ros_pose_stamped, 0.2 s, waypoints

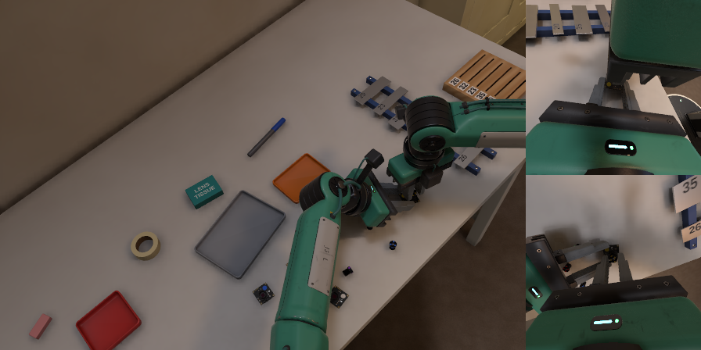R 629 -258 39, 0 -1 -100, -25 -97 1, 18. L 639 -240 19, -27 -77 -58, -95 32 1, 31. Camera 360 204 870, 51 -26 -82, -62 -77 -13
right_pose: {position: {x: 0.6292, y: -0.2575, z: 0.0387}, orientation: {x: 0.992, y: -0.124, z: -0.002, w: 0.004}}
right_gripper: {position: 0.0175}
left_pose: {position: {x: 0.6394, y: -0.2398, z: 0.0185}, orientation: {x: 0.519, y: -0.722, z: 0.263, w: 0.374}}
left_gripper: {position: 0.0309}

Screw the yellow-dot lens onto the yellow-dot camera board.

right_pose: {position: {x: 0.6293, y: -0.2576, z: 0.0387}, orientation: {x: 0.904, y: -0.427, z: 0.000, w: 0.001}}
right_gripper: {position: 0.0109}
left_pose: {position: {x: 0.6396, y: -0.2399, z: 0.0177}, orientation: {x: 0.525, y: -0.719, z: 0.264, w: 0.371}}
left_gripper: {position: 0.0228}
